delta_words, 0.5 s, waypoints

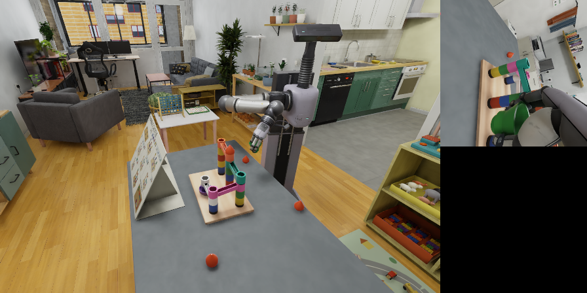R 156 474 825, -33 94 6, -47 -11 -88, 28, tips 13 18 104, 20 58 105, 5 59 105, -9 36 47. Base. Camera 636, 0 49 87, 100 0 0

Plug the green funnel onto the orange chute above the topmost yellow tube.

R left 118 up 70 away 5 tipaway 0 close 15t502524493i499489497m499488496r500500500 B500500500
